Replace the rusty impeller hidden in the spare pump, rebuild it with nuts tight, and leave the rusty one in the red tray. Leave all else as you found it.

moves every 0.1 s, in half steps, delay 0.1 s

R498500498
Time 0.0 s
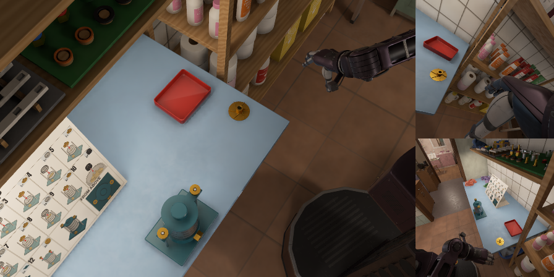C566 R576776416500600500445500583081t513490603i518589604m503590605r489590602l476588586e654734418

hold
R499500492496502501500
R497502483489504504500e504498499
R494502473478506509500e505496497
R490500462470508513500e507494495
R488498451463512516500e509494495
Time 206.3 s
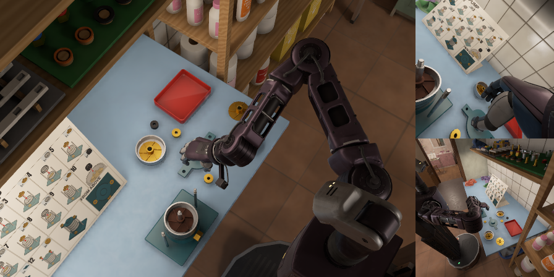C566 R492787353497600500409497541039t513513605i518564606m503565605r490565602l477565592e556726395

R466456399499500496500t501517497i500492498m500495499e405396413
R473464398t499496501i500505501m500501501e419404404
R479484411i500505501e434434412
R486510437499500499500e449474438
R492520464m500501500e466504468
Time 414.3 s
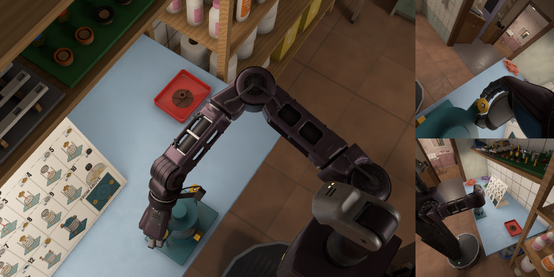C566 R472785310500600501469501405031t512517605i520561605m505562606r492533553l482532549e526726376

R502500496500392500500e449540444
R502500496500392500500r500500501l500501501
R499500496500424500500
R499500496
hold
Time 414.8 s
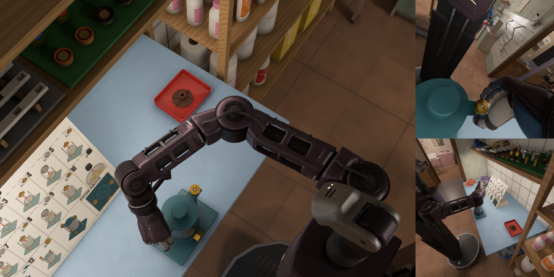C566 R472785310501600499546499411032t512517605i520561605m505562606r492533555l482533550e515737363

hold
hold
hold
hold
hold
R501500499t501505500i500496500m500494500e499486501
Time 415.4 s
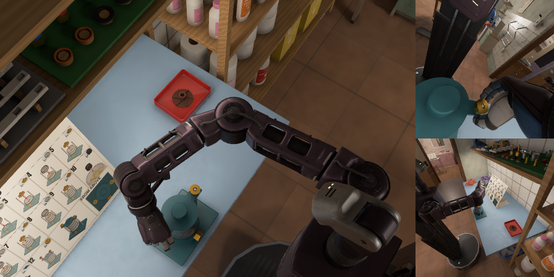C566 R472785310500600500547500411032t512517605i520561605m505562606r492533555l482533550e515737362

Re500486500
Rt500505500i500496500m500494499
Rt500500499i500496500m500494499
R501500499500502500500i500496500m500499500
R501500499501512501500t501505499i500499500m500498499
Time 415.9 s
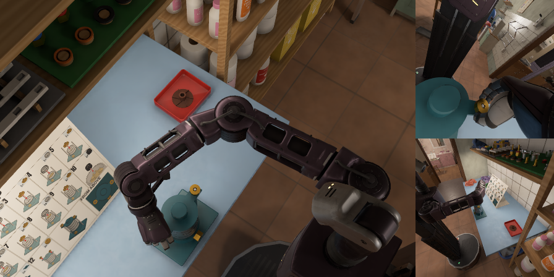C566 R472785310500600500546500411024t512520604i520557605m505556606r492533555l482533550e515735362

R501500499501546501500t501512498i500498499m500496498r500500498l500500498
R500500500501584501500t501516496i499496498m500494497
R501498499500604500500t502514497i499495499m500494498r500500497l501500498e553462565
R503498497499604501500i499493499l501501498
R502498496499598501500m500493498r500500498
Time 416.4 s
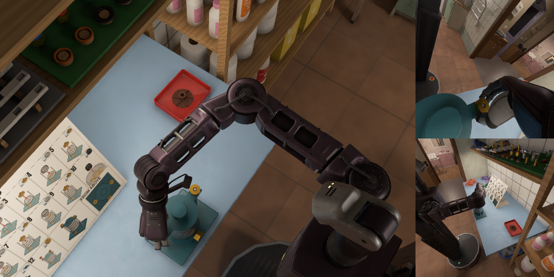C566 R472786310500600502489502401021t512523604i520557605m505556605r492533553l482533548e522732372

R502500496499586501500i499493498r500500498l500500498e520406498
R500500497499578501500
R501498499500564500500r500500498l500500498e500394452
R503500497499556499500e499440466
R503500497499552499500r500500498l500500498e501502501
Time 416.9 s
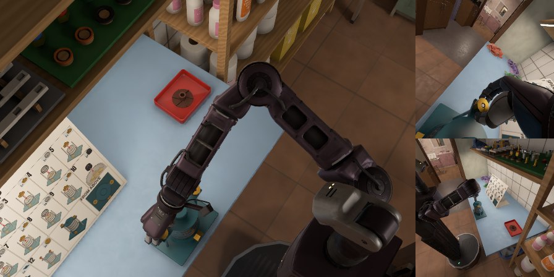C566 R472786310500600501429501430021t512522604i520557605m506556605r492533550l482534545e526708369

R503500497500558500500e499552525
R500500497501580501500t505513497r500501498l500501498
R500498497500600503500
R499498496500610503500e460520461
R499500496500610500500e451496431
